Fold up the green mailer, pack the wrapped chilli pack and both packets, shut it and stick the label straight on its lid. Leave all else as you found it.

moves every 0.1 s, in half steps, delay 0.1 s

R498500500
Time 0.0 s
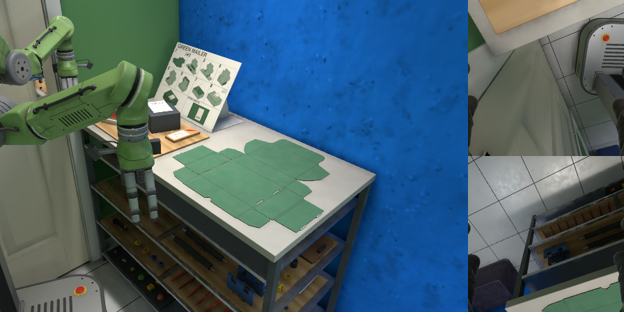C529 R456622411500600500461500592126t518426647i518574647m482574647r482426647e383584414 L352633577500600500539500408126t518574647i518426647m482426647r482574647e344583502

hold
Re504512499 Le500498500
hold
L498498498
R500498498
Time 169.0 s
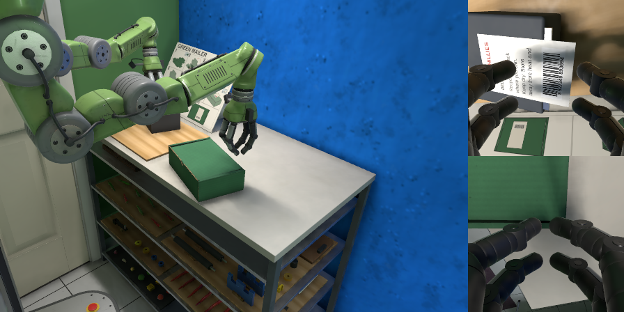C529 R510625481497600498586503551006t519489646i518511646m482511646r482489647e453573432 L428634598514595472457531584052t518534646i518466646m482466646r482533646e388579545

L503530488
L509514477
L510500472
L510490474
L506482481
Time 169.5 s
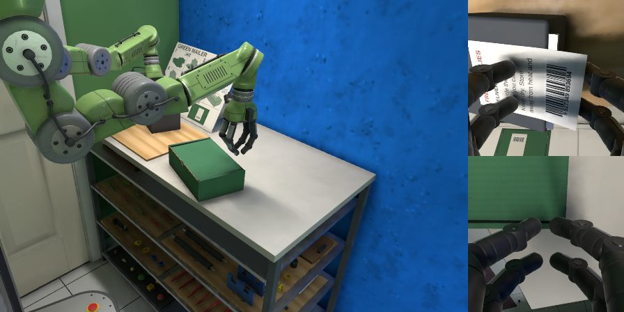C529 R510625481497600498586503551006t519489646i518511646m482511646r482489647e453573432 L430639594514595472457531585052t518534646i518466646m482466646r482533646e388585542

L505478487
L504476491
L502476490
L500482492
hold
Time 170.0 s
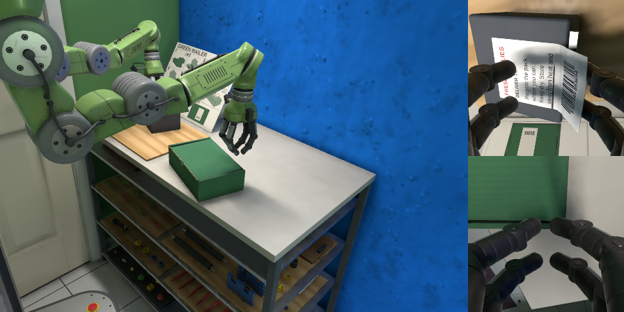C529 R510625481497600498586504551006t519489646i518511646m482511646r482489647e453573432 L431634592514595473457531585052t518534646i518466646m482466646r482533646e389583540

hold
hold
hold
hold
L500498498
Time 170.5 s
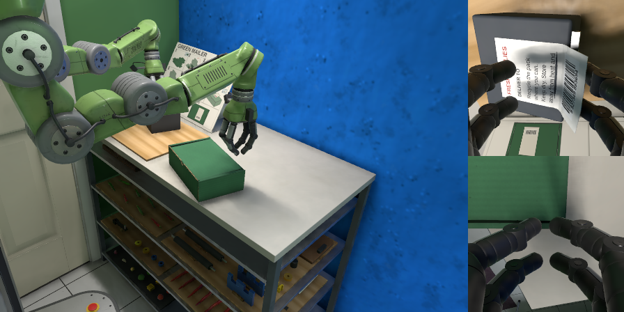C529 R510625481497600498586504551006t519489646i518511646m482511646r482489647e453573432 L431634592514595472457531584052t518534646i518466646m482466646r482533646e389583540

hold
hold
hold
L496498499t500495500i500505500m500505500r500496500
L496500501
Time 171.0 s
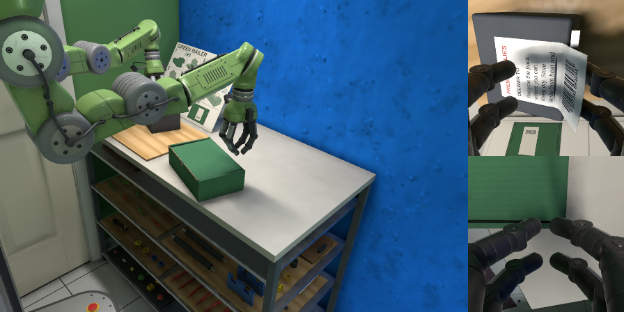C529 R510625481497600498586503551006t519489646i518511646m482511646r482489647e453573432 L431634592514595472457531585051t518534646i518466646m482466646r482533646e389582540

L495500503
L497500503t500495500i500505500m500504500r500496500
L497498503i500505500m500504500r500496500
L496500501t500496500i500505500m500504500r500496500
L496500501t500496500i500505500m500504500r500496500
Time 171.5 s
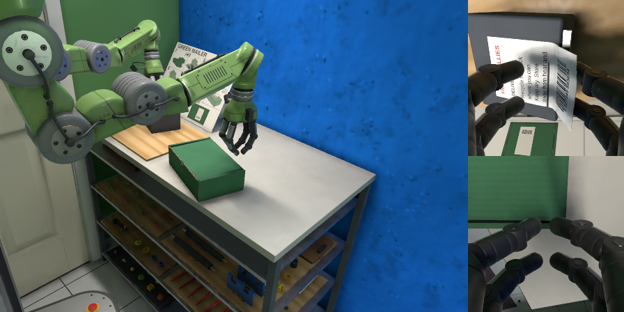C529 R510625481497600498586503551006t519489646i518511646m482511646r482489647e453573432 L430634594514595472457531584036t518526646i518474646m482473646r482527646e389582541

L495498503t500496500i500505500m500504500r500496500
L497498503t500496500i500504500m500504500
L496500501t500496500i500504500m500504500r500496500
L496500501t500496500i500504500m500504500
L495500503t500496500i500504500m500504500r500496500
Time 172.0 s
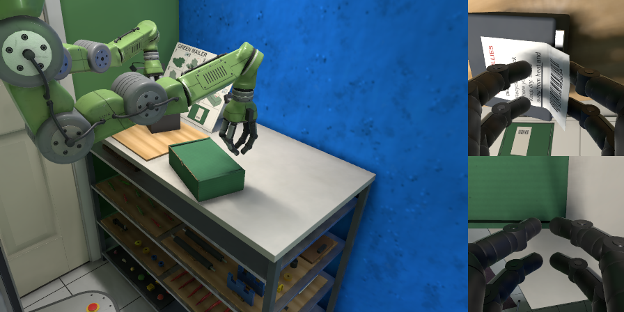C529 R510625481497600498586503551006t519489646i518511646m482511646r482489647e453573432 L430635595514595472457531584023t518520646i518480646m482479646r482522646e389582542

L495500503t500496500i500504500m500504500r500496500
L495498503t500496500i500504500m500504500
L496498501t500496500i500504500m500504500r500496500
L498500502t500496500i500504500m500504500
L498500502t500496500i500504500m500504500r500496500
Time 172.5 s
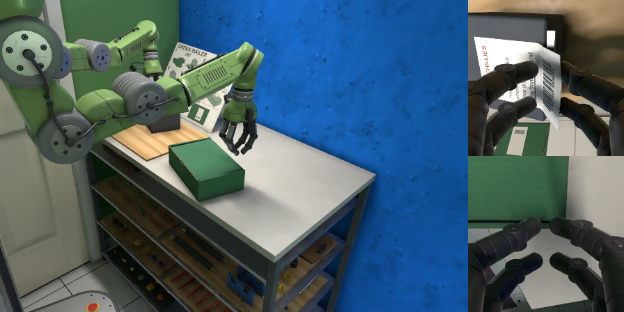C529 R510625481497600498586503551006t519489646i518511646m482511646r482489647e453573432 L429635597514595472457531584011t518513646i518486646m482484646r482517646e388582543

L498498502t500496500i500505500m500504500
Lt500496500i500505500m500504500r500496500
Lt500496500i500505500m500504500
Lt500496500i500505500m500504500r500496500
Lt500496500i500501500m500504500r500496501
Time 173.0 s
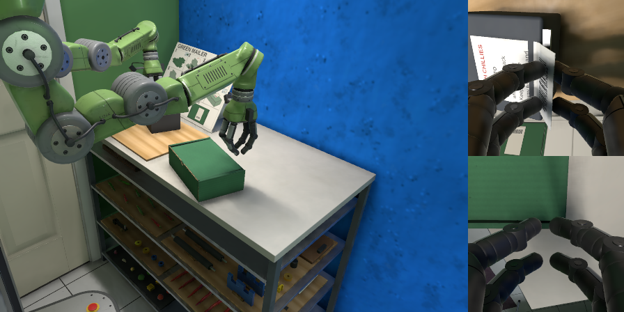C529 R510625481497600498586503551006t519489646i518511646m482511646r482489647e453573432 L428636597514595472457531584000t518508647i518492647m482490646r482512646e388582544

Lm500504501
Lt500499499i500500499m500500501r500496500
L499500496t500498499i500503499m500501499
Lt500489495i500516493m500514493r500487494
L499494496t500481490i500527485m500526485r500476486
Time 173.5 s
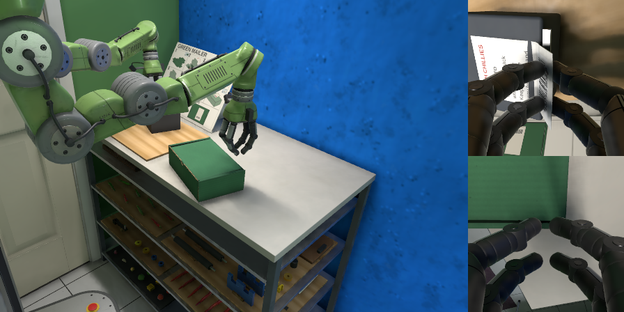C529 R510625481497600498586503551006t519489646i518511646m482511646r482489647e453573432 L428636597514595472457531585000t518507647i518491647m482492647r482507647e388582544

R497498497500502500500 L500478492t500475485i500535477m500534477r500469479
R493498496500504500500 L503462488r500471480
L505452487m500532479
L506452483t500479487r500472482
L509448479
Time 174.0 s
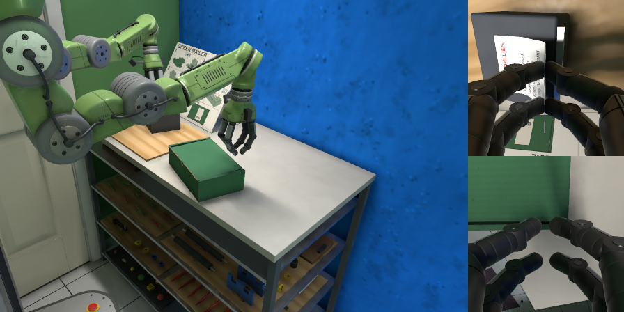C529 R509625481497600498587504549006t519489646i518511646m482511646r482489647e453573432 L429628596514595473457531585000t518503645i518493646m482494646r482504645e388578543

L509444477
L505430485
L502418490
L501410494
L504422491500496498500
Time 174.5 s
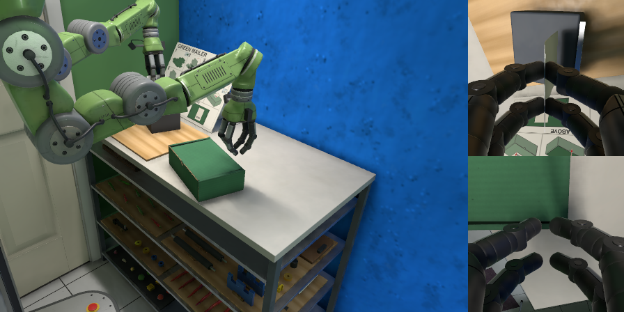C529 R510625481497600498587504549006t519489646i518511646m482511646r482489647e453573432 L431610592514595473456531585000t518503645i518493646m482494646r482504645e389566540

L511460480503480495500
L522496466506464489500
L533510454510452484500
L539510443509448479500
L548508433505448479500
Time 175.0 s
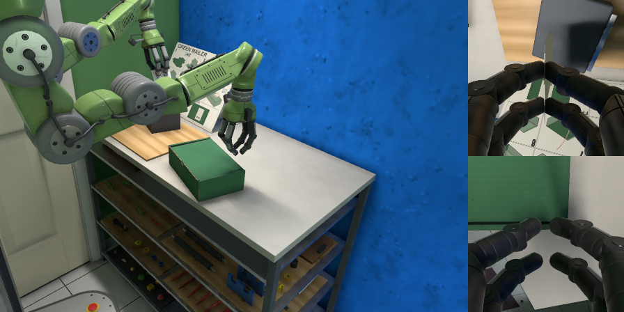C529 R509625481497600498587504549006t519489646i518511646m482511646r482489647e453573432 L437604585530594485437531571000t518503645i518493646m482494646r482504645e386567531

L553504426500452480500
L556500420498456481500
L560494415496460483500
L559486407495466487500
L557480400494472489500
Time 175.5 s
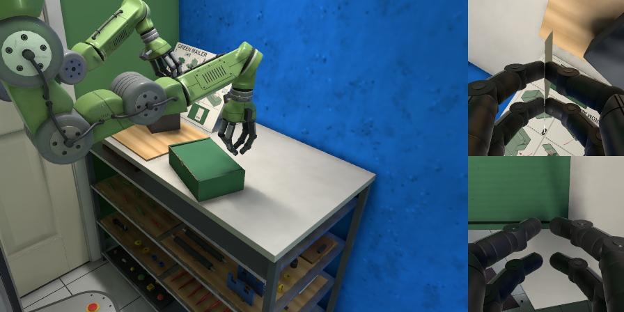C529 R510625481497600498587504549006t519489646i518511646m482511646r482489647e453573432 L453604565548588503419543540000t518503645i518493646m482494646r482504645e381581509

L550474394492474490500
L540476392494474490500
L530490392497472485500
L526508393500470480500
R498498498 L527524395504472474500
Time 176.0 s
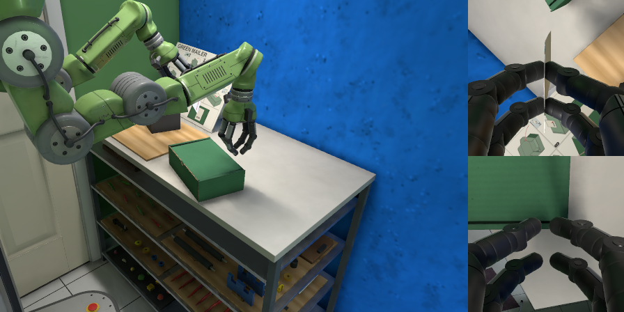C529 R510625481497600498587504549006t519489646i518511646m482511646r482489647e453573432 L465600537556582514417554516000t518503645i518493646m482494646r482504645e376587493

L530536400504474472500i500534477m500532478r500473483
L533544407501474469500
L534546409499474467500
L534548411499476465500
L532548411498476465500
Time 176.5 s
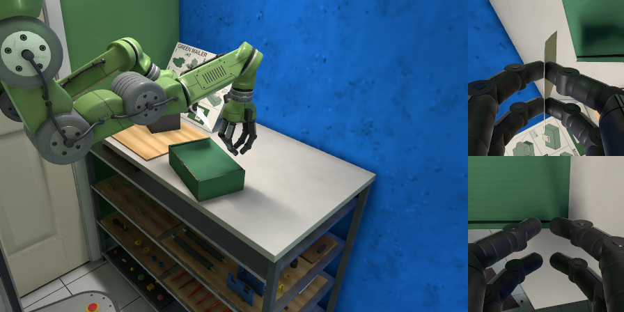C529 R510625480497600498587504549006t519489646i518511646m482511646r482489647e453573432 L474610512570564531433574497000t518503645i518493646m482494646r482504645e361599483

L529548412494476464500
L524548417492478463500
L520540429493480468500
L512530445493484474500
L504516470497492485500
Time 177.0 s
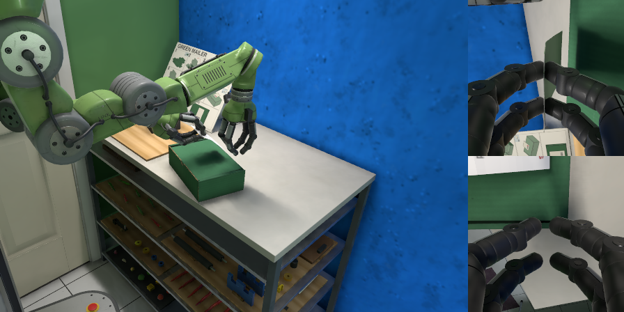C529 R510625480497600498587504549006t519489646i518511646m482511646r482489647e453573432 L482621491578544544460590482000t518503645i518493646m482494646r482504645e359608483

hold
hold
hold
hold
hold
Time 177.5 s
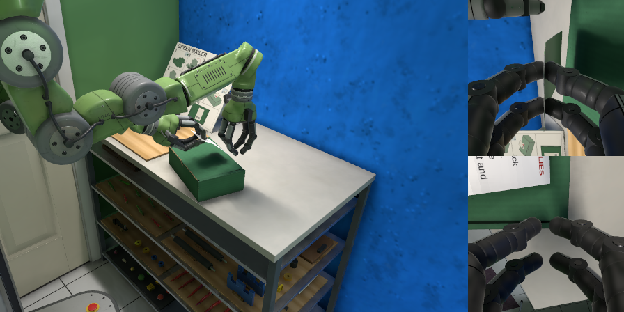C529 R510625480497600498587504549006t519489646i518511646m482511646r482489647e453573432 L482622489579541546465591480000t518503645i518493646m482494646r482504645e359609483

R498500500
R498500502 L498500502
hold
R498498500
hold
R498498500
R486502519 L500506500
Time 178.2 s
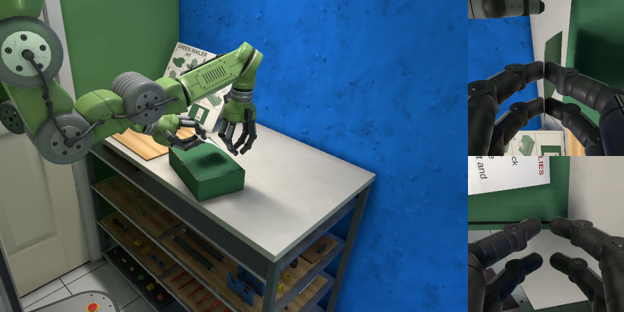C529 R510625481497600498587504549006t519489646i518511646m482511646r482489647e453573432 L482623489579541545465591480000t518503645i518493646m482494646r482504645e359609483

R469506547 L500516500i500535476m500533478r500474484
R460510561 L500522500
R460514563 L500522500498502498500
R465526550e492526527 L500522500e496502501
R472538535e497524512 L498524500500502500500e498504502
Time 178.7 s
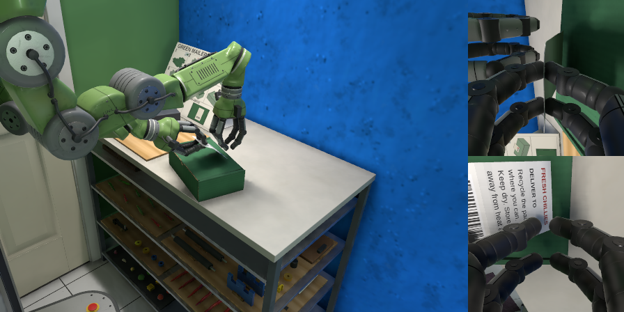C529 R502628494497600497587504549006t519489646i518511646m482511646r482489647e451573438 L482628490580540545465591480000t518503645i518494646m482495646r482505645e359610483

R481542520 L498522500
R487536513 L500522498
R492532507 L500518498
R496526501
R498522500
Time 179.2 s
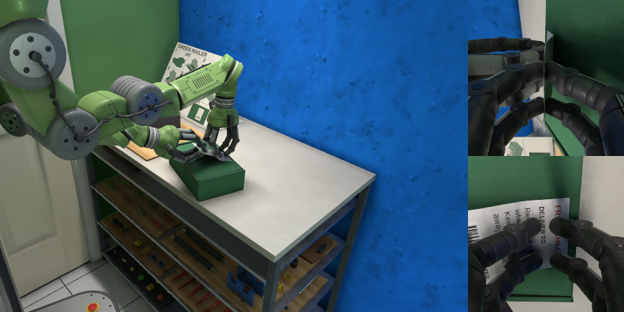C529 R498639498497600498587504549006t519489646i518511646m482511646r482489647e450578441 L483633490580540544465591480000t518503645i518494646m482495646r482505645e358611484

R498520498 L498498500
R498518498
hold
Ri500502501m500502501
Rm500502502r500502501
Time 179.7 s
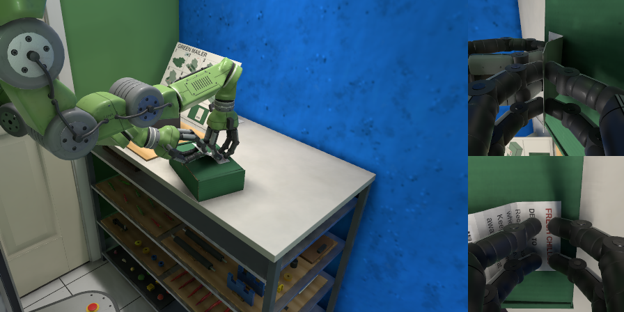C529 R498640499498600498587503549005t519489646i518510646m482509645r482488646e450579441 L483633490580541544465591480000t519504646i518494646m482494646r482504645e359611483

Rr500500501 Lt500480489i500532479m500530480r500477487
Rt500503499i500497499m500497499r500505498 Lt500491496i500515493m500515493r500489495
Rt500501500i500502501m500502501r500502500 L496496499t500501500i500500501m500500501r500500501
Rm500503501 Li500499500m500499500r500501500
Rt500499501i500504502m500505502 Lt500501499i500499499m500499499r500502499
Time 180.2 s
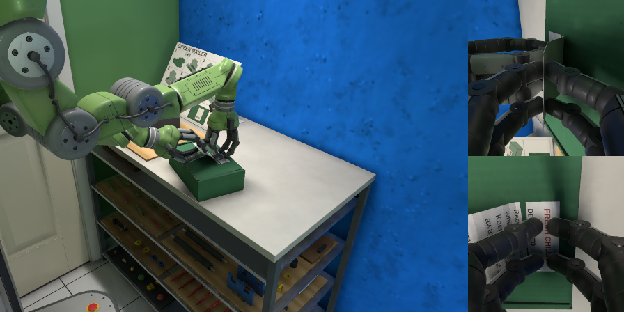C529 R499640499498600498587503549002t519490646i518508645m482508645r482490646e450579441 L482633490580541544465591480000t519505646i518493647m482493647r482505646e359611483

L493498496t500502499i500498499m500498499r500502499
Rt500498501i500504503m500505503r500499501 L483498492t500503499i500496499m500497499r500504499
Ri500505503m500506503 L478498489t500509500i500491500m500491500r500509500
Rr500499501 L474496486t500508499m500492501r500509500
R495516495t500498501i500507503m500508503r500499501 L465494480t500505498r500506499
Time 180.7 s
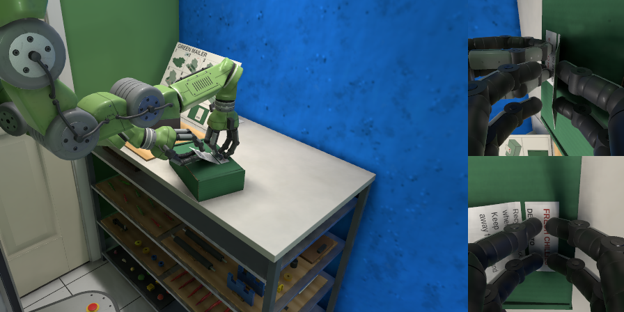C529 R499640499497600499587503549003t519489646i518508645m482508645r482489646e450579441 L480633488580540544465591480015t519517648i518487646m482487646r482518647e357611484

Ri500507503m500508503 L459490475
L442488465t500501498r500502499
Rt500501500i500506502r500500501 L424482453t500493498i500507498m500507498r500491497
R490496492i500506503m500506503r500501500 L417482449500498502500t500488497i500516494m500516493r500482494
R479468485 L419480451t500481494i500526488m500526487r500472489
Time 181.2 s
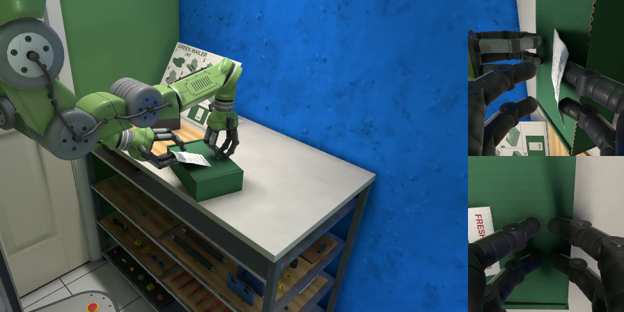C529 R498640499498600499587503549007t519488647i518511646m482511646r482488647e450579441 L464630480580540544465592480015t519518645i518486645m482487646r482518645e349610489

R457462472m500502501 L442484465500498500500t500483493i500523487m500523487r500476489
R431478458t500501500i500498499m500497499 L473492482t500494498i500509496m500511495r500491497
R437504462i500496498m500496498 L492498492t499500500i500502499m500505498r500499500
R466520478i500496498m500496498 Lt500503501i500498501m500501500r500503502
R489530494 Lt500505502i500495502m500498501r500506503
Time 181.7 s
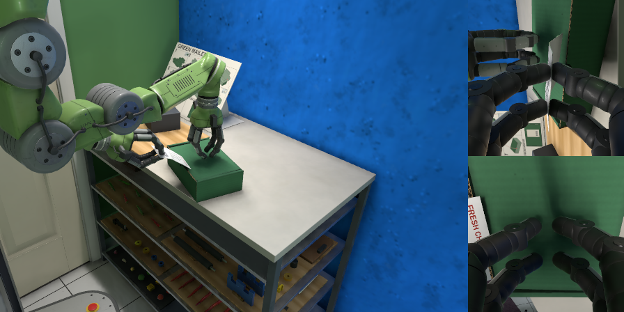C529 R486636491498600499587502549008t519489647i518513648m482513647r482489647e440580432 L455628474580540545465591480000t518510643i518497641m482496642r482508642e347608496

R498534500 Lt500506502i500493503m500495502r500508503
R500522500 Li500492503m500493503
Lt500503501i500494502m500493503
Lt500502501i500495502m500495502r500503501
Ri500502501m500501501 Lt500500501i500499501m500499501r500499500
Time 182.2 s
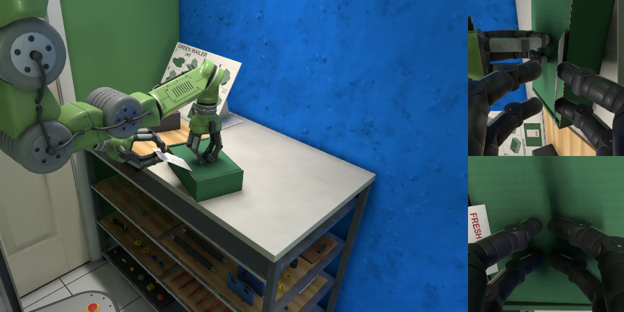C529 R486641491497600498587503549004t519489647i518510646m482510646r482489647e440582432 L455628474580541545465591480012t519516646i518488645m482489645r482516646e347608495

Rm500501501 Lt500498500i500502500m500502500r500498500
R497494497i500502501 L498502500t500492497i500512495m500511495r500488496
R497474495r500500499 L498506500t500484493i500522489m500522489r500478490
R517458487 Lt500480490i500528484m500528483r500472485
R540456476 L498500498t500485493i500521488m500522486r500478488
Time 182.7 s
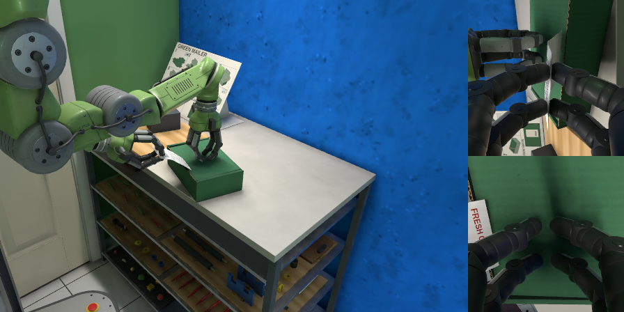C529 R486637491497600498587503549006t519489647i518511647m482511647r482489646e440581432 L455629474579541545465591480000t519509643i518497642m482496642r482509643e347608496

R561460466i500499500r500500501 Lt500486493i500520488
R572462461r500500501
R578464460 L500500498
R576466461 Lm500521487r500479489
R554474471500502498500
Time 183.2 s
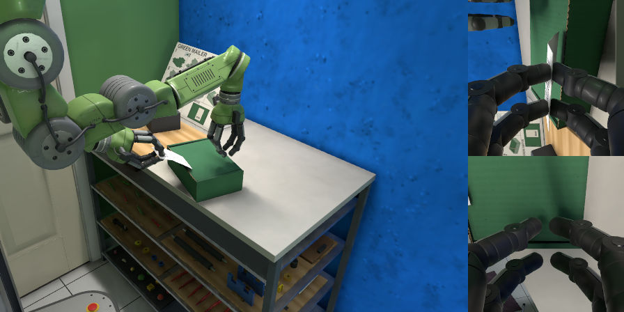C529 R504627482497600498587504549005t519489647i518511647m482511647r482489647e448575431 L455629474580541545465591480000t519509643i518498641m482497642r482508643e347608495

Li500520487
R501496496
hold
hold
hold
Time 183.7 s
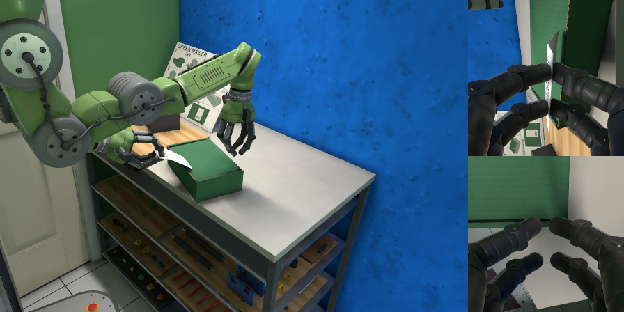C529 R509625479497600498587503549005t519489647i518511647m482511647r482489647e452573431 L455629474580541545465591480000t519509643i518498641m482497642r482508643e347608496

L524486513
L549474529500502500500t500487493i500520486m500522486r500480490
L562478536
L564490536
L566498537
